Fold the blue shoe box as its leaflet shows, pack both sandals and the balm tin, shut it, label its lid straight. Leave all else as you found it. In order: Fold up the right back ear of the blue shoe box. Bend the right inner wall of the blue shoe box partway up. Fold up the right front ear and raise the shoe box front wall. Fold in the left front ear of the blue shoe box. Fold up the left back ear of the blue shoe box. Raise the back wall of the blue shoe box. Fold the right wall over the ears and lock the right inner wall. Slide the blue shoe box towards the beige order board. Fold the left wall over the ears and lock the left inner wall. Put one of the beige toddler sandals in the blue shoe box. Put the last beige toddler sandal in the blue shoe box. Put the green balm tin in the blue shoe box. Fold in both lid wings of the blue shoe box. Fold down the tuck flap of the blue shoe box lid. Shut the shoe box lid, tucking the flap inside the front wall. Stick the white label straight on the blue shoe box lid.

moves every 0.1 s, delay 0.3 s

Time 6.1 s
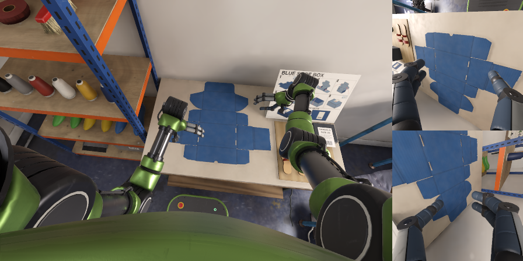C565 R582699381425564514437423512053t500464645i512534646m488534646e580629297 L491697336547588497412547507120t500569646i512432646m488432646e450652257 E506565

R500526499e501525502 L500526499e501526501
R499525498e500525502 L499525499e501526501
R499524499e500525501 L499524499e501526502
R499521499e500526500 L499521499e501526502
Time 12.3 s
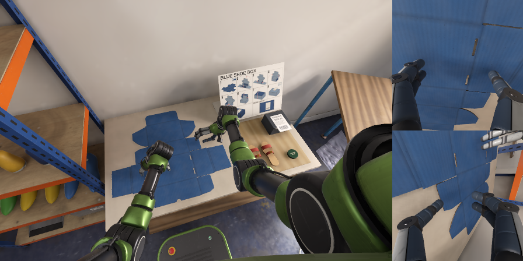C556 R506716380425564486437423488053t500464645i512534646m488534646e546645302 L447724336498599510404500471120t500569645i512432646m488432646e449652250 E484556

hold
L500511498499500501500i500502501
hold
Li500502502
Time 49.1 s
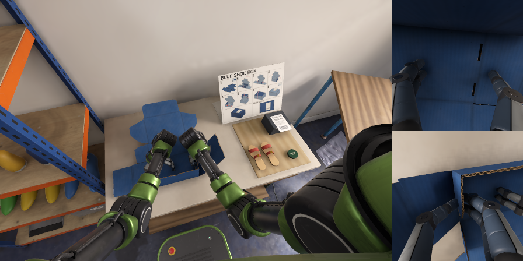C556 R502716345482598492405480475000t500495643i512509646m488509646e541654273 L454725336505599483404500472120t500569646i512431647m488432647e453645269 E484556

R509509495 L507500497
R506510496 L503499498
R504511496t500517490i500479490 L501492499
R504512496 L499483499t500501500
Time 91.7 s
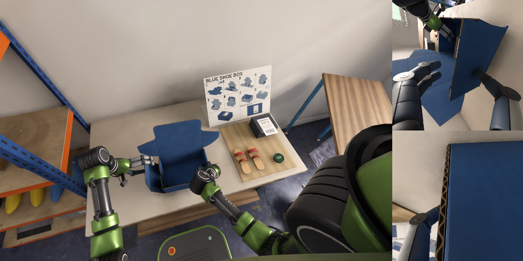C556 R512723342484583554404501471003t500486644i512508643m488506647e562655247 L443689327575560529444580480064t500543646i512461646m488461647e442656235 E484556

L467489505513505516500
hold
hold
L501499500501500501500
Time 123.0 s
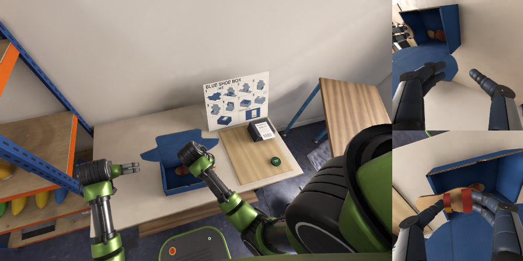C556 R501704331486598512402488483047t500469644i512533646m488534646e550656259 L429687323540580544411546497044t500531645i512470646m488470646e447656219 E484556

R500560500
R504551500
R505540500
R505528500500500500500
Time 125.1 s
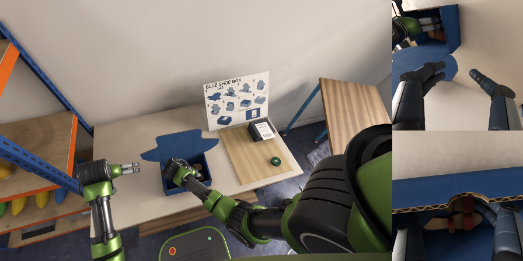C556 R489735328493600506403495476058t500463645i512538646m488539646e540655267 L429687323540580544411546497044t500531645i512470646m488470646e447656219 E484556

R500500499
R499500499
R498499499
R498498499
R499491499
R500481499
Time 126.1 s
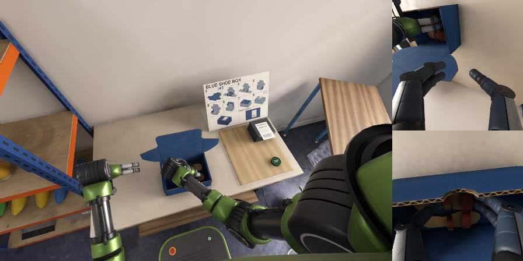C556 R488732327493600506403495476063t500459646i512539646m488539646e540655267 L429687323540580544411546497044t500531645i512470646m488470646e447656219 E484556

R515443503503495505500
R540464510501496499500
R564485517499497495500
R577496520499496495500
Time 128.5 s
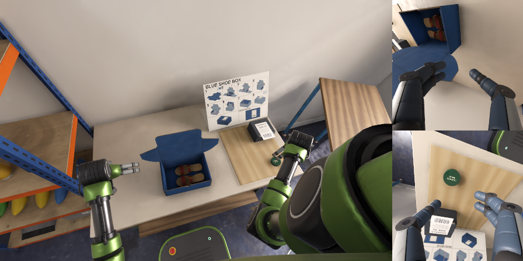C556 R610710358489599512422499438062t500460646i512539646m488539646e556655267 L429687323540580544411546497044t500531645i512470646m488470646e447656219 E484556

hold
hold
hold
R500514498t500496500i500504501m500504501
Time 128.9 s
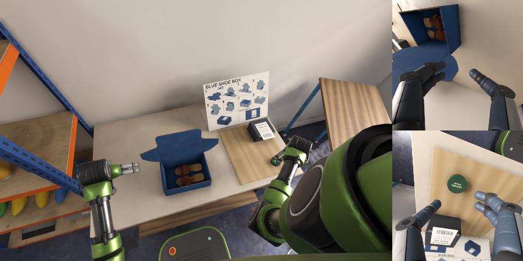C556 R613717358490599512422500437062t500460646i512539646m488539646e557655268 L429687323540580544411546497044t500531645i512470646m488470646e447656219 E484556

R499528498t500495500i500505501
R499539497i500504500m500504500
R499539497
R499535497
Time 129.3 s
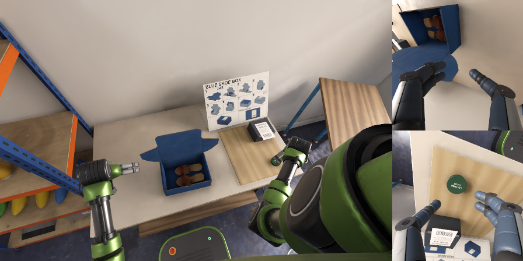C556 R613719358490599512422500437066t500458646i512541647m488541647e557655268 L429687323540580544411546497044t500531645i512470646m488470646e447656219 E484556

R500528498
R500518499
hold
hold
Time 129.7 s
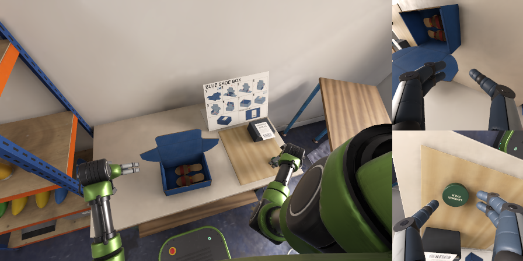C556 R612733357489599512422499437071t500455646i512544647m488544647e558655270 L429687323540580544411546497044t500531645i512470646m488470646e447656219 E484556

hold
Rt500504500i500496500m500496500
Rt500505500i500495500m500495500
Ri500495500m500495500
Rt500505500i500495500m500495500
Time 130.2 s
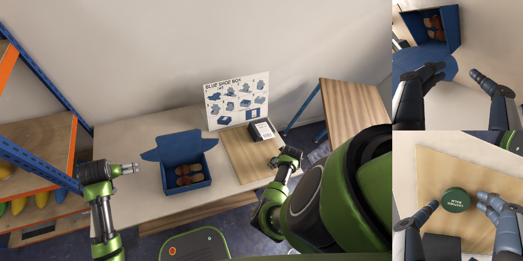C556 R613736357490599512422500437071t500455646i512544646m488544647e559655271 L429687323540580544411546497044t500531645i512470646m488470646e447656219 E484556

Rt500505500i500495500m500495500
Rt500505500i500495500m500495500
Rt500505500i500495500m500495500
Rt500505500i500495500m500495500
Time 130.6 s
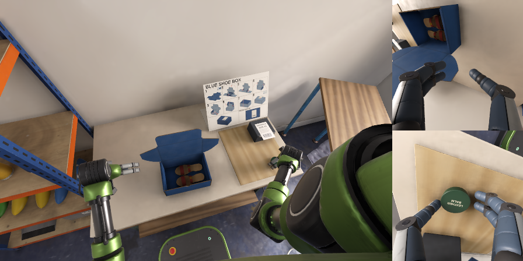C556 R612736357490599512422500437060t500461646i512539646m488538647e559655271 L429687323540580544411546497044t500531645i512470646m488470646e447656219 E484556

Rt500505500i500495500m500495500
Rt500501500i500495500m500499500
hold
Rt500507498i500497500m500495499
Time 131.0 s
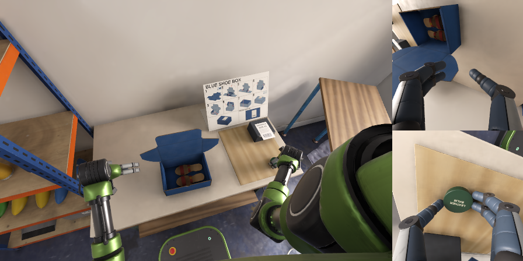C556 R612736357490599512422500437051t500466646i512535646m488533647e559655271 L429687323540580544411546497044t500531645i512470646m488470646e447656219 E484556

Rt500513497i500493499m500491498
Rt500518495i500489498m500487497
Rt500516496
Ri500488498m500486497
hold
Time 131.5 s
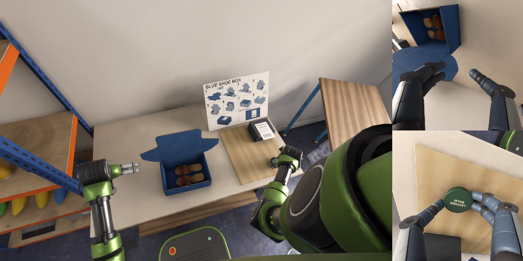C556 R612736357490599512422500437048t500468645i512534646m488533647e559655271 L429687323540580544411546497044t500531645i512470646m488470646e447656219 E484556

hold
R500493499
R500484499
R500469499
R499456499500499500500
R497440502500494500500
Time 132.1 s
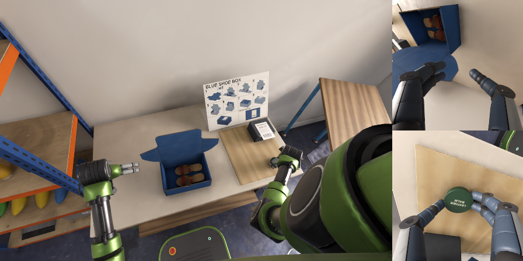C556 R612735357490599512422500437047t500469645i512533646m488533647e559655271 L429687323540580544411546497044t500531645i512470646m488470646e447656219 E484556

R492432503500489500500
R473439503500486500500
R451455500500485500500
R432475498500485500500
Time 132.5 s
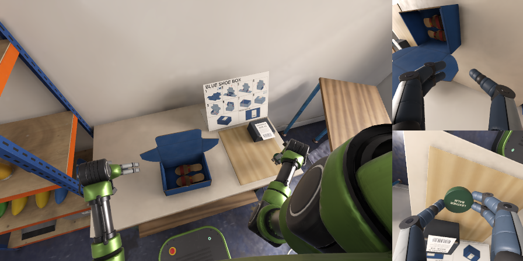C556 R612720358489599512424500435047t500469645i512533646m488533647e557655268 L429687323540580544411546497044t500531645i512470646m488470646e447656219 E484556

R423489497500484501500
R419497497500484501500
R418500496500484501500
R419501495500485501500
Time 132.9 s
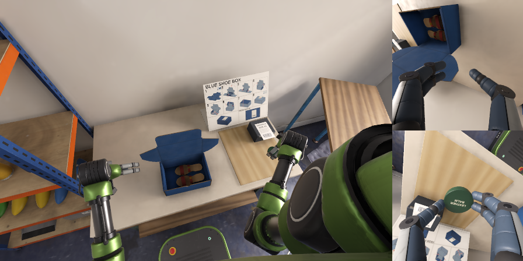C556 R599706358488599510435500424047t500469645i512533646m488533647e553656263 L429687323540580544411546497044t500531645i512470646m488470646e447656219 E484556

R420501493500485501500
R420501490500485501500
R420500487500484501500
R422501484500484501500
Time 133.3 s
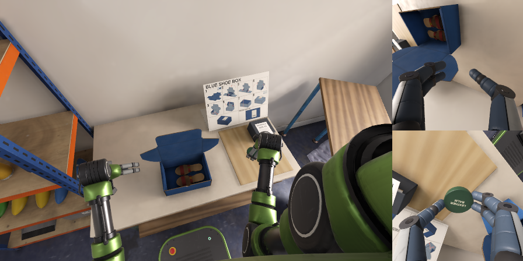C556 R568705356487599507452500412047t500469645i512533646m488533647e549656253 L429687323540580544411546497044t500531645i512470646m488470646e447656219 E484556

R423501483500484501500
R424502480500485501500
R424501479500485501500
R425501478500484501500
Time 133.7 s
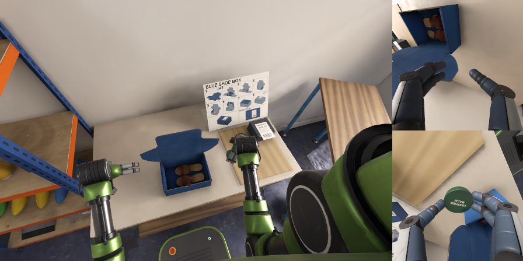C556 R542705352486599504469500405047t500469645i512533646m488533647e551655247 L429687323540580544411546497044t500531645i512470646m488470646e447656219 E484556

R425500478500484501500
R424501479500484501500
R424501481500485501500
R424501482500485501500
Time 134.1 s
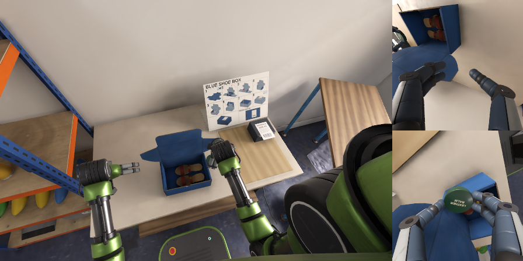C556 R516706344485599502487500401047t500469645i512533646m488533647e555655246 L429687323540580544411546497044t500531645i512470646m488470646e447656219 E484556

R424500483500485502500
R423500483500487501500
R427505484499490501500
R448523488
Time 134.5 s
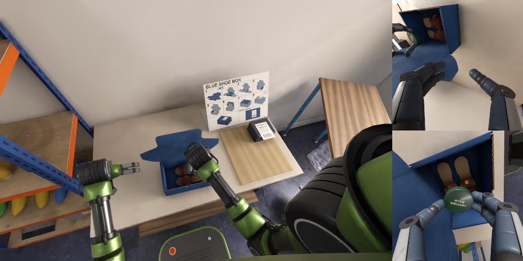C556 R494706338485599500502500400047t500469645i512533646m488533647e555656252 L429687323540580544411546497044t500531645i512470646m488470646e447656219 E484556

R473544493
R492559497
R499560499
R500551499
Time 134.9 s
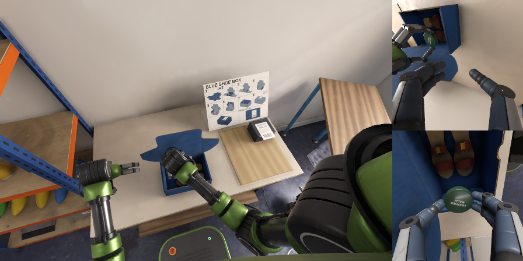C556 R469710332485599497515499401047t500469645i512533646m488533647e547656261 L429687323540580544411546497044t500531645i512470646m488470646e447656219 E484556

R500541499501500501500
R499529499
R499521499
R500512499
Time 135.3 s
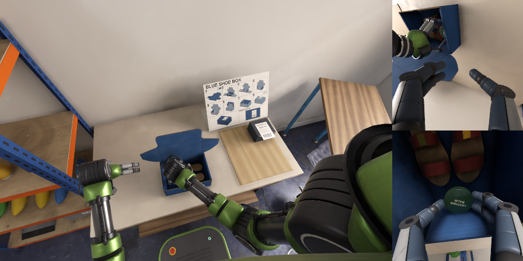C556 R468729332485599497515499401047t500469645i512533646m488533647e545656263 L429687323540580544411546497044t500531645i512470646m488470646e447656219 E484556

hold
hold
hold
hold
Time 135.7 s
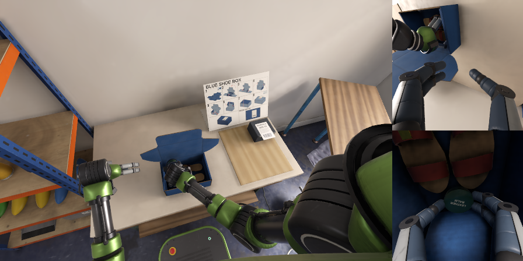C556 R467736332484599497516500401047t500469645i512533646m488533647e543655264 L429687323540580544411546497044t500531645i512470646m488470646e447656219 E484556

Rt500514497i500487497
hold
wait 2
Rt500507499i500494499m500493499
Rt500501500i500500501m500500501
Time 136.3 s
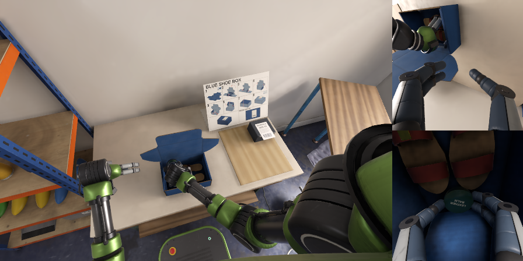C556 R467737332484599497515500401047t500468645i512533646m488532646e543655264 L429687323540580544411546497044t500531645i512470646m488470646e447656219 E484556

Rt500499500i500502500m500502500
Rt500498500i500503500m500503500
Rt500496500i500503500m500503500
Rt500494500i500505500m500505500
Ri500503500m500503500
hold
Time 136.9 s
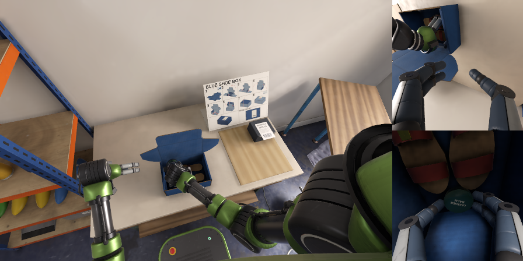C556 R467737332484599497515500401051t500466645i512536647m488535647e543656264 L429687323540580544411546497044t500531645i512470646m488470646e447656219 E484556

Rt500497500
hold
R500499500
R500498500
hold
R501496500
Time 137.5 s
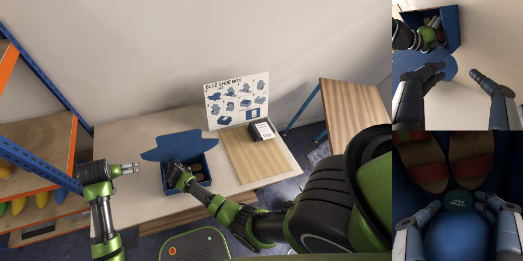C556 R467737332484599497515500401062t500460645i512539647m488538647e543656264 L429687323540580544411546497044t500531645i512470646m488470646e447656219 E484556

R501491499
R501481499
R500467499
R501452499
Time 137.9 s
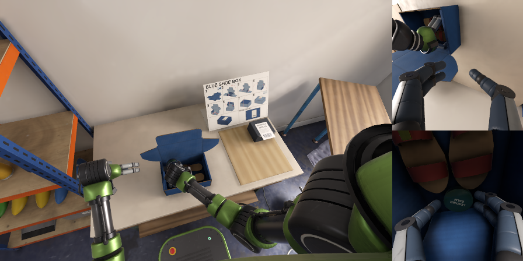C556 R467736332484599497515500401062t500460645i512539647m488538647e543656264 L429687323540580544411546497044t500531645i512470646m488470646e447656219 E484556

R500440500
R501434499t500501500
R512441499497506501500
R534456498493516502500
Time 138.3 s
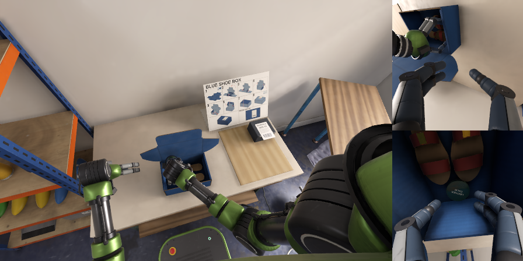C556 R467724332484599498515500401062t500459645i512539647m488538647e545656263 L429687323540580544411546497044t500531645i512470646m488470646e447656219 E484556

R553471498490525504500
R565480498489530506500
R567482499489532507500
R568483501489533508500
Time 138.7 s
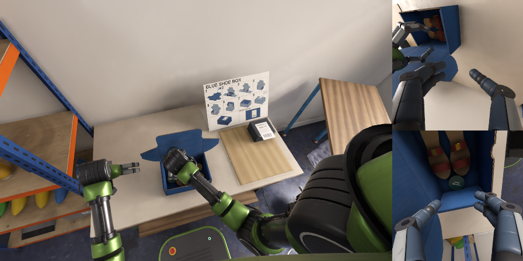C556 R473706332482598495505496400062t500460645i512539647m488538647e548656261 L429687323540580544411546497044t500531645i512470646m488470646e448656219 E484556

R566482505490533509500
R564483511492532510500
R562483517493532510500
R561484523494532511500
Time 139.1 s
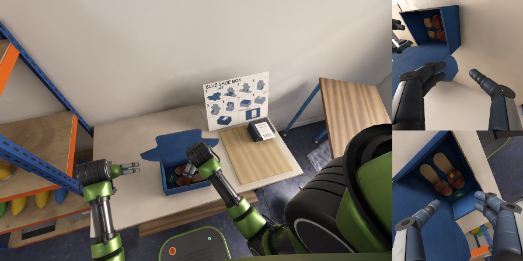C556 R495699332471595491470482406061t500460645i512539647m488538647e555656252 L429687323540580544411546497044t500531645i512470646m488470646e447656219 E484556

R560484526495533512500
R559484527497533512500
R558484527498533512500
R558484526500532512500
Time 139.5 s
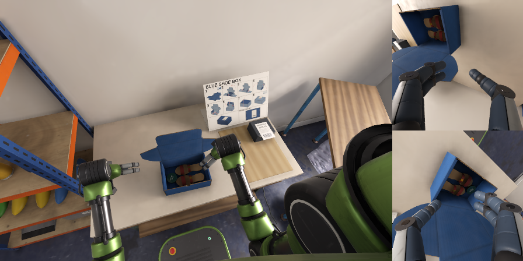C556 R516693339456590496441468426061t500460645i512539647m488538647e555655247 L429687323540580544411546497044t500531645i512470646m488470646e447656220 E484556

R548487521500526510500
R530492513501516506500
hold
R502499500
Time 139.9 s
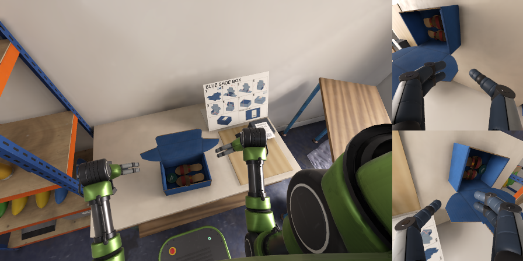C556 R535688349445582514423456453061t500460645i512539647m488538647e551656249 L429687323540580544411546497044t500531645i512470646m488470646e447656219 E484556

hold
hold
hold
hold
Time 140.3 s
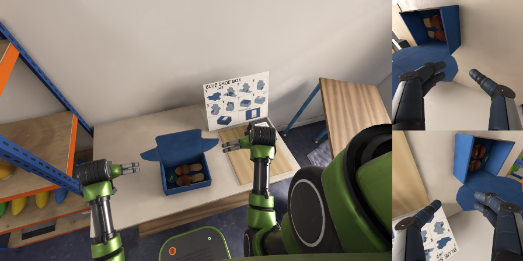C556 R540686351443580519421453461061t500460645i512539647m488538647e550656250 L429687323540580544411546497044t500531645i512470646m488470646e447656219 E484556

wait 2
R497499502504494499500t500508500i500492500m500492500 L501499503503506503500t500495500i500504500m500505500
R494498504509488498500t500512500i500488500m500488500 L502498507507512505500
R492498507512484497500t500512500i500488500m500488500 L503498510510517508500t500495500i500504500
R493498507513482497500t500508500 L503498511511518508500t500495500i500504500m500505500
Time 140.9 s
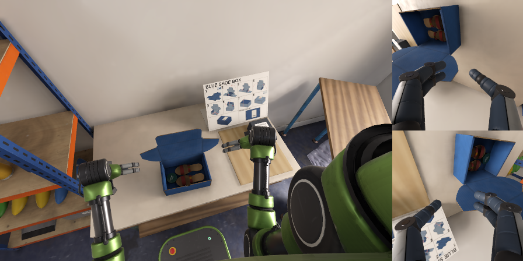C556 R540686351443580519421454461061t500460645i512539647m488538647e550656250 L429687323540580544411546498044t500531645i512470646m488470646e447656219 E484556

R493498508514482497500t500504499i500496499m500496499 L503498511511518509500i500504500
R493498508514482497500t500503500i500497500m500496500 L503498511510518508500i500502500m500502500
R493498508514482497500t500503499m500497499 L503498511510518509500t500491497i500506498m500507498
R493498508514482497500t500508498i500494499m500493498 L503498511511519508500t500498500i500501500m500501500
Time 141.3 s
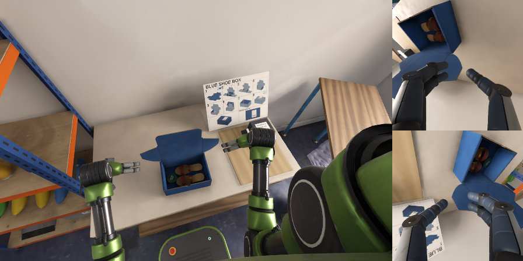C556 R538686354442579519429462441036t500473645i512527647m488526647e550656249 L430686327542579544409537519032t500524645i512475646m488476646e447656219 E484556

R493498508514482497500t500501500i500499500m500499500 L503498511511519508500t500502501i500500501
R493497508514482497500t500505499i500495499m500495499 L503498511511518508500
R493497508513482497500t500497501i500501500m500502501 L503497511511518509500
R492498508513482497500t500503500i500497500m500498500 L504499511511518509500
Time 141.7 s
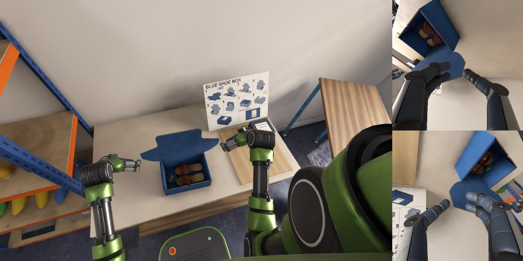C556 R535686357441578519443476422026t500479644i512523646m488521646e549655248 L431686331544578544413524543023t500519644i512479646m488480646e447656218 E484556

R489504508512484498500t500497502i500501501m500502501 L506504513510517508500
R484511509511486498500t500498501 L510510515509515506500
R480520508507490499500 L514519517506510504500
R478524508 L516524516
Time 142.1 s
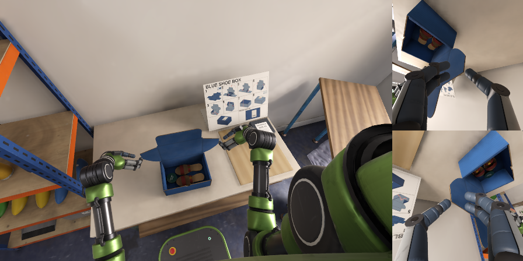C556 R532685360439577518461491409024t500479644i512521646m488520646e549656249 L432685335545578544423509563028t500523646i512478647m488479646e447656219 E484556

R484519504 L513519511
R491510502501500500500 L507510505
R498502499
hold
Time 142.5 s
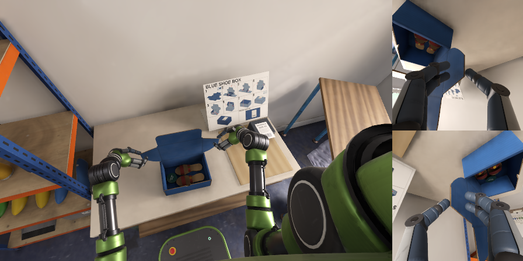C556 R526692363438577517471498404028t500477645i512522647m488522647e550656250 L436692341546577544430501572028t500523646i512478647m488479646e446656221 E484556

hold
hold
hold
Rt500505500i500495500m500495500 Lt500494500i500505500m500504500
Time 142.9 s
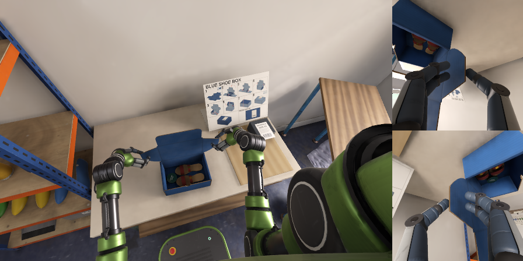C556 R524693363438577518471499404028t500477645i512522647m488522647e550656250 L437693342546577544430501572028t500523646i512478647m488479646e446656221 E484556

hold
Rt500505500i500494500m500495500 Lt500494500i500505500m500504500
Rt500505500i500494500m500495500 Lt500494500i500505500m500504500
Rt500505500i500494500m500495500 Lt500494500i500505500m500504500
Rt500505500i500494500m500495500 Lt500494500i500505500m500504500
